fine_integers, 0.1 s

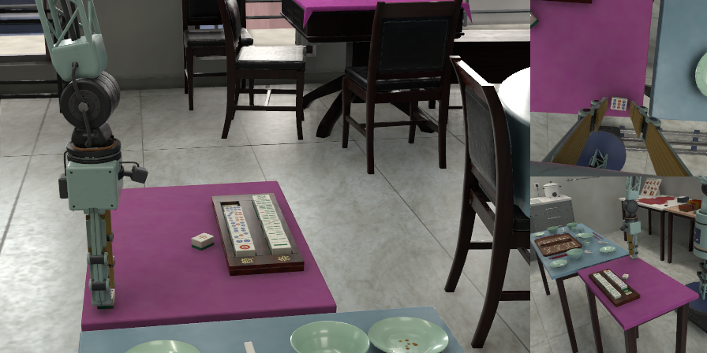R 650 169 40, 0 0 -100, 37 -93 0, 55. Base. Camera 1344 -1051 736, -29 90 -34, 95 31 0
65027,16942,4011,30827,5947,-65,5457,0,0,0

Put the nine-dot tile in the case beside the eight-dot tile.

65027,16943,3711,30828,5948,-46,1458,3,-15,-1
